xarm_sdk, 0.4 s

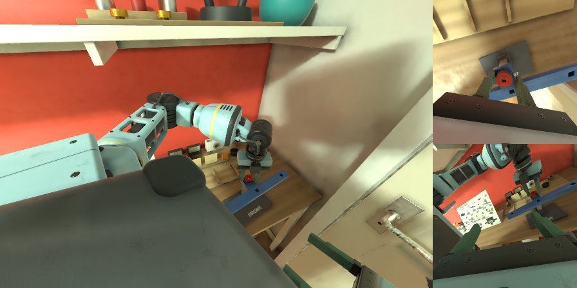R 299 23 269, 0 98 -22, 94 -8 -33, 110. L 437 263 161, 0 2 -100, 75 -66 -1, 44. Base. Head 51 39. Camera 113 67 616, 49 61 -63, 78 -63 0
right.set_servo_cartesian([298.6, 23.1, 268.7, -123.6, -66.5, 31.4])
right.set_gripper_position(850)
left.set_servo_cartesian([437.2, 263.2, 160.7, -179.2, -0.6, 48.8])
left.set_gripper_position(338)
base.move(0.0, 0.0, 0.0)
head.move(50.9, 38.7)

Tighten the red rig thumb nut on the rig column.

right.set_servo_cartesian([298.7, 23.1, 268.5, -123.6, -66.5, 31.3])
left.set_servo_cartesian([436.9, 262.3, 159.8, -180.1, -0.6, 100.2])
